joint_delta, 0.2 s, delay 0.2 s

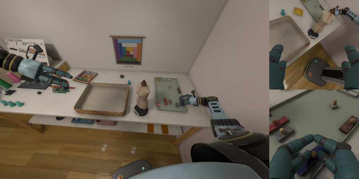R joints 12 44 19 35 94 -62 -4, 472 -588 44, 73 29 -61, 36 -93 0, 0, tips 19 -7 130, 19 6 130, -19 12 131, -19 -12 131. L joints 74 51 -49 84 -63 90 -109, 523 174 435, 2 -74 -68, -82 -40 41, 112, tips 19 66 131, 19 -66 131, -19 -66 131, -19 66 131. Torso joints 778. Base. Camera 130 -25 698, 65 -21 -73, -31 -95 0

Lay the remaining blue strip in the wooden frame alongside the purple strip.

R431511523611502501577500t500502499i500497499m500494498r500506498 B500500500
